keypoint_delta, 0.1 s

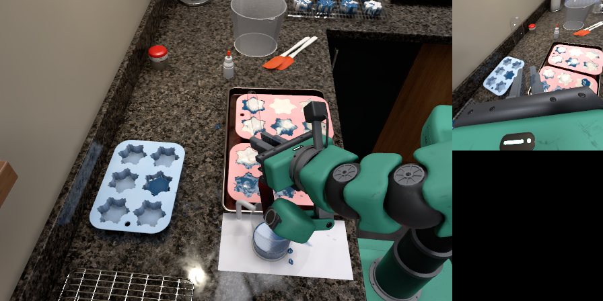R 64 472 430, -46 42 78, 86 0 51, 12. Camera 1656, 0 76 65, 100 0 0

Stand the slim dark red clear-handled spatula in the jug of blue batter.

R502525498511500506490501493
